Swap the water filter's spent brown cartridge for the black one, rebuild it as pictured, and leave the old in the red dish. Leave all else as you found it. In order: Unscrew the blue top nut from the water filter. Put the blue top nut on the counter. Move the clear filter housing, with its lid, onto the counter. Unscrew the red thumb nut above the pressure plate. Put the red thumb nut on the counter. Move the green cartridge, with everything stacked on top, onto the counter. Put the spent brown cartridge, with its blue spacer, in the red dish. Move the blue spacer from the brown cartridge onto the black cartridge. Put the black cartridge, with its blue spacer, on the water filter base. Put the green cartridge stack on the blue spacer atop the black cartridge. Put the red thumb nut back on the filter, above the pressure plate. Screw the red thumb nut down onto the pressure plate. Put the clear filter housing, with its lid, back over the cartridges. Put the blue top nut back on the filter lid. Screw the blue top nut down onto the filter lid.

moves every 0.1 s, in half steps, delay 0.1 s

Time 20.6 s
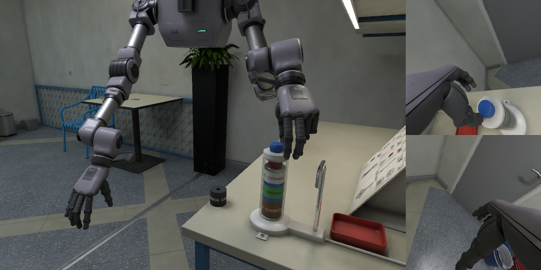C516 R420611422500600500467500406096t515488623i526605624m505606625r484606622l460602603e423512510 L544548390501600500502500600061t509492623i524416625m505416625r489460566l473462560e556524491

L463500456t508496501
L499494444t507491501
L533494453t501488500
L551498488t498491500
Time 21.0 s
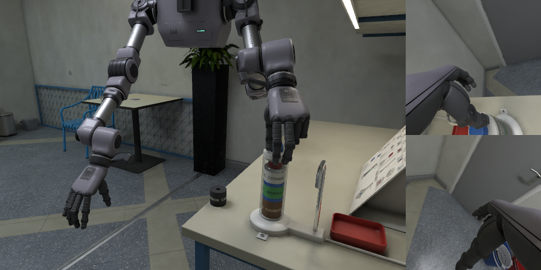C516 R419610422500600500467500406096t515488623i526605624m505606625r484606622l460602603e422513510 L540548382500600500502500600062t520493624i524416625m505416625r489460566l473462560e549521484

L549500517t496494500
L524502539t497500500
L495500547
L469500536t499504500
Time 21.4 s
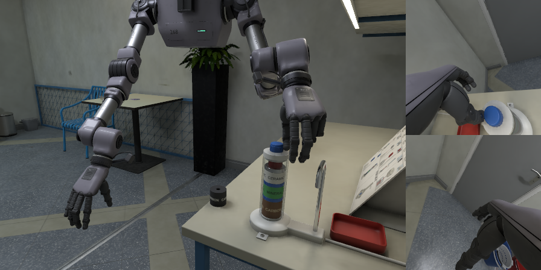C516 R420611422500600500467500406096t515488623i526605624m505606625r484606622l460602603e423513510 L546548388501600500502500600054t513485624i524416625m505416625r489460566l473462560e557524490

L449502512t502507500
L449502481
L463498456t509497501
L499494446t507491501
